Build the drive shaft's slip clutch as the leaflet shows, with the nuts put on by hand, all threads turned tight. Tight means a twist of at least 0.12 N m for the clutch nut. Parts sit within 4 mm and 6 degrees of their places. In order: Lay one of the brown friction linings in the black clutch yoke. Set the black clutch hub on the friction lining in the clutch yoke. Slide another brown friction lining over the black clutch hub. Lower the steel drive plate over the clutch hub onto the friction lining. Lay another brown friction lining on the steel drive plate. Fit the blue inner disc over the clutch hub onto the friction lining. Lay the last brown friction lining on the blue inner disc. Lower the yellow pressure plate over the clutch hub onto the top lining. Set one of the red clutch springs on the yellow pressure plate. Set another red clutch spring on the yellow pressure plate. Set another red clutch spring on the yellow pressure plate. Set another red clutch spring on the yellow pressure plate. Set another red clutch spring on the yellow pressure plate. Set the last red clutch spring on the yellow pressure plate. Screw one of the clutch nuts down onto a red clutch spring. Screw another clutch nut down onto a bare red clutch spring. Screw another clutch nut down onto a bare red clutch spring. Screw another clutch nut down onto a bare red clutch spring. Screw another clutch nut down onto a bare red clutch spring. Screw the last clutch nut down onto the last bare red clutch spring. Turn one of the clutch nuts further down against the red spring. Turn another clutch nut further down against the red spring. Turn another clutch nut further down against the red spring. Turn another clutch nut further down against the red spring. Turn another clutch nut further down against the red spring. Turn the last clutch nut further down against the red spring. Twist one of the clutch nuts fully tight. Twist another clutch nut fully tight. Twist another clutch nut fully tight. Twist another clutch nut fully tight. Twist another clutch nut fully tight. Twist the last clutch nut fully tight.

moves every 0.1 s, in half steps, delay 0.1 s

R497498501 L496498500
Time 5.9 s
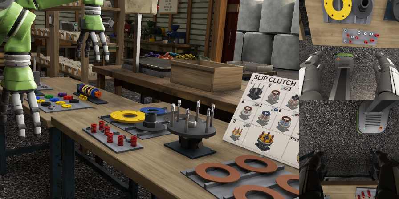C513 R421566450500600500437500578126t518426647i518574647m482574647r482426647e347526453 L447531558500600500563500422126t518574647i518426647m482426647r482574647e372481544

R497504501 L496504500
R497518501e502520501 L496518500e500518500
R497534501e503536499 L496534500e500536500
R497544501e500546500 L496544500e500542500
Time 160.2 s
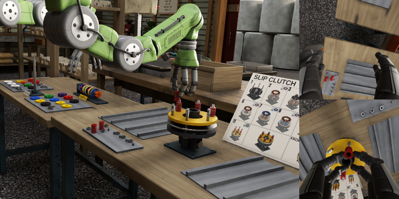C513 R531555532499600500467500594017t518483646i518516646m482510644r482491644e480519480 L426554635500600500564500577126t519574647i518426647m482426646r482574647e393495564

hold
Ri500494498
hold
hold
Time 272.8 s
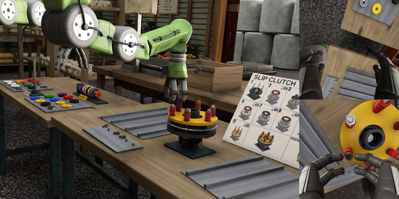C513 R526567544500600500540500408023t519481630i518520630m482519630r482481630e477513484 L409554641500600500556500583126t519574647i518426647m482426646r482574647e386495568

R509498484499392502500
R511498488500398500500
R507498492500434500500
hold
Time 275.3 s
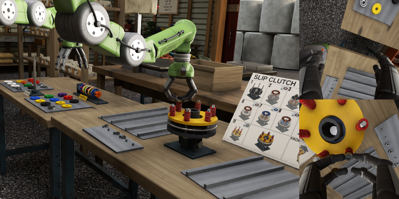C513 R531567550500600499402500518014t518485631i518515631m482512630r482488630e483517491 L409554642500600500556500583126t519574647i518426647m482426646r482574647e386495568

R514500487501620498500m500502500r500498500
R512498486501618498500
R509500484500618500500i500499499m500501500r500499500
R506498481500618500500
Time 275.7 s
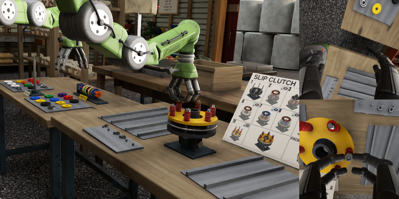C513 R534568548500600499452500588014t518484631i518515631m482513630r482487630e484520490 L409554641500600500556500583126t519574647i518426647m482426646r482574647e386495568

R503498479501620498500t500503499i500498499m500499500r500501500
R497500480501620498500t500503498i500496498m500497499r500503499
R493500480500618500500t500503498
R490498481500618500500
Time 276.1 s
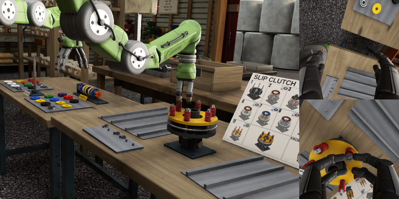C513 R534568544500600500538500592014t518486630i518515630m482511629r482489629e483523488 L409553641500600500556500583126t519574647i518426647m482426646r482574647e386495568

R488498484500618500500
R486498488500610500500t500502499i499496499
R491498492500568500500i499497499m500501500r500499500
R496498495500524500500t500501500m500501501r500499501
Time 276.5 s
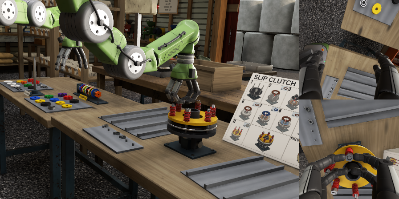C513 R532568542500600500590500543014t518486630i518516631m482511629r482489629e482526486 L409554641500600500556500583126t519574647i518426647m482426646r482574647e386495568

Ri499497499m500502501r500498501
Ri499498499
hold
R499498497500494500500t500501500i500499500m500499500r500501500
R501498498500480500500t500499500i500501500m500499500r500501500
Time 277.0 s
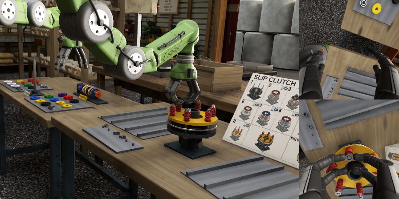C513 R532568542500600500590500543014t518485631i518516631m482512630r482488630e482526486 L409554642500600500556500583126t519574647i518426647m482426646r482574647e386495568

R506498501500444500500i500501500m500501500r500499500
R510498506500410500500t500497500i500502500m500502500r500498500
R510498510500394500500t500497500i500502500m500504500r500496500
R508498514500390500500t500496500i500505500m500505500r500495500
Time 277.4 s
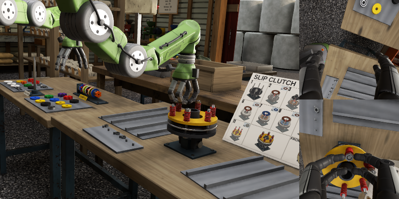C513 R534568543500600499552501585019t518483631i518518631m482514630r482487630e483524488 L409554641500600500556500583126t519574647i518426647m482426646r482574647e386495568

R504498514500388500500i500503500
R499498513502390501500i500501500m500504500r500496500
R497498514502390501500
R495498513500390500500m500502501r500498501
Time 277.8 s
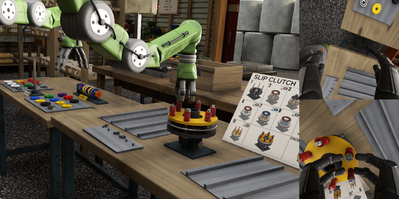C513 R534568547500600500472500596024t518480631i518521631m482518630r482482630e484521490 L409554641500600500556500583126t519574647i518426647m482426646r482574647e386495568

R490498513500390500500
R488498509500390500500r500499501
R485498505500390500500r500499500
R484498504502390501500
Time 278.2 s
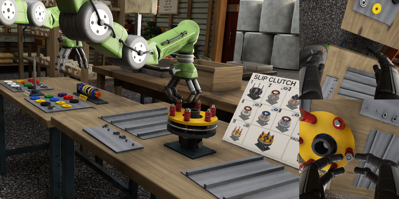C513 R532568550500600499410500544024t518480631i518520631m482519631r482481631e483519491 L409554642500600500556500583126t519574647i518426647m482426646r482574647e386495568

R483498502502390501500
R482498499500390500500
R482498495500390500500
R484498491500390500500
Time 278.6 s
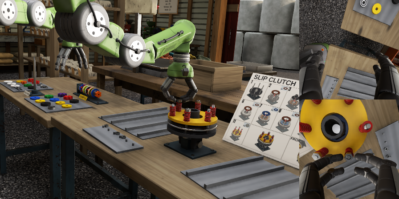C513 R528568550500600500407500464024t518480631i518520631m482519631r482480631e481518490 L409554641500600500556500583126t519574647i518426647m482426646r482574647e386495568

R485500487500390500500
R487498486500390500500
R489498482499390502500
R492498482499390502500
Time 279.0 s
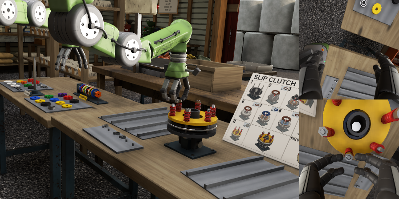C513 R526568547500600499464499407024t518480631i518520631m482519631r482480631e478516487 L409554641500600500556500583126t519574647i518426647m482426646r482574647e386495568

R497500480500390500500
R502498480502390501500
R504498481500390500500
R507498483500390500500
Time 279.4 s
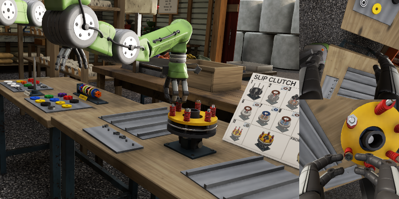C513 R526568544500600500544500410024t518480631i518520631m482519631r482480631e477515484 L409554641500600500556500583126t519574647i518426647m482426646r482574647e386495568

R511500485499390502500
R511498488500398500500
R507498492500436500500
hold
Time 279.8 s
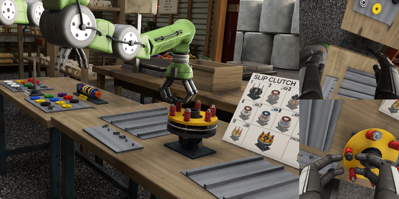C513 R528568542500600500591500458024t518480631i518520631m482519631r482480631e478512483 L409554641500600500556500583126t519574647i518426647m482426646r482574647e386495568

hold
R499498497500500500500
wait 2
R499500497500502500500t500503500i500497500m500497500r500503500
R499500497500504500500t500505500i500494500m500495500r500505500
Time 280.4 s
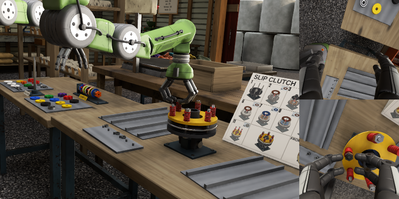C513 R528568542500600499591500459023t518481631i518520631m482519631r482481631e478512483 L409554641500600500556500583126t519574647i518426647m482426646r482574647e386495568

R498498499500508500500t500505500
R496498500500518500500t500501499i500497498m500497499r500503499
R492498502501552498500t500506496i500489493m500489494r500510494
R489498507501590498500t500511493i500482488m500483489r500517489
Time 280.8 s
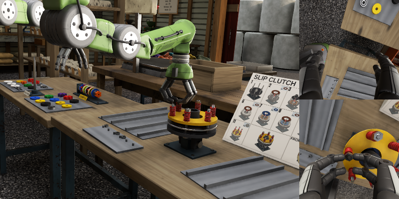C513 R527568542500600499582499442014t518485630i518515630m482513629r482486629e477513483 L409554641500600500556500583126t519574647i518426647m482426646r482574647e386495568

R487498511500608500500t500512493i500481489m500483489r500517490
R490496513500610500500t500512494i500483491m500490495r500510495
R494498515501610498500t501509496i500486494m500494499r500505500
R498498515501610498500t501507497i500489495m500498500r500502501
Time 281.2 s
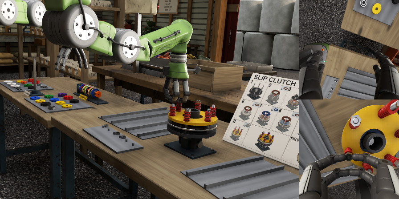C513 R525568545500600499513499401012t518486630i518514630m482506626r482494626e478516485 L409553641500600500556500583126t519574647i518426647m482426646r482574647e386495568

R501498514501610498500t500504498i500492497m500500501r500499502
R504498514501612498500t500503498i500494497m500502501r500498501
R507498511502612501500t500502499i500496498m500503502r500496502
R510500510502610501500t500502499m500504502r500496502
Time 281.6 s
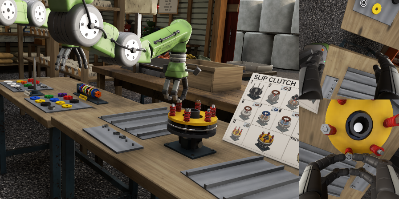C513 R526568549500600500436500423013t519485631i518514631m482508628r482492628e479517488 L409554642500600500556500583126t519574647i518426647m482426646r482574647e386495568

R514500508500610500500t500502499i500498499
R514498503500612500500t500501499m500503501r500497501
R516500500501612498500r500498501
R515500497501610498500i500498500m500502501r500498501
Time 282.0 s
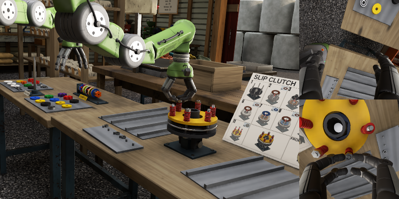C513 R530568550500600500400500496014t519485630i518515631m482511629r482488629e482519491 L409554642500600500556500583126t519574647i518426647m482426646r482574647e386495568

R516498493500612500500t500501500i500499500
R515498490500612500500
R512500486500610500500m500501500r500499500
R509500484500610500500
